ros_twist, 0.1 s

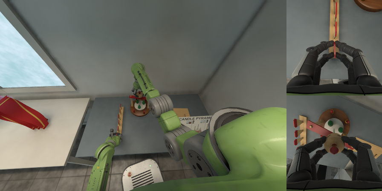R 624 -160 231, -1 -1 -100, 7 -100 1, 34, tips 19 -25 145, 18 25 145, -18 25 145, -18 -24 145. L 384 103 84, 55 -15 -82, -26 -97 0, 0, tips 18 7 146, 18 -7 146, -18 -5 146, -18 8 146. Base. Camera 106 -23 866, 60 -20 -78, -31 -95 0

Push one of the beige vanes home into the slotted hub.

right_twist: {linear: {x: 0.000, y: 0.000, z: 0.000}, angular: {x: 0.00, y: 0.00, z: 0.00}}
right_gripper: {position: 0.019}
right_thumb: {thumb_x: 0.000, thumb_y: 0.000, thumb_z: 0.000}
right_index: {index_x: 0.000, index_y: 0.000, index_z: 0.000}
right_middle: {middle_x: 0.000, middle_y: 0.000, middle_z: 0.000}
right_ring: {ring_x: 0.000, ring_y: 0.000, ring_z: 0.000}
left_twist: {linear: {x: 0.007, y: -0.011, z: 0.098}, angular: {x: -0.04, y: 0.02, z: 0.04}}
left_gripper: {position: 0.000}
left_thumb: {thumb_x: 0.000, thumb_y: 0.000, thumb_z: 0.000}
left_index: {index_x: 0.000, index_y: 0.000, index_z: 0.000}
left_middle: {middle_x: 0.000, middle_y: 0.000, middle_z: 0.000}
left_ring: {ring_x: 0.000, ring_y: 0.000, ring_z: 0.000}
cmd_vel: {linear: {x: 0.000, y: 0.000}, angular: {z: 0.00}}
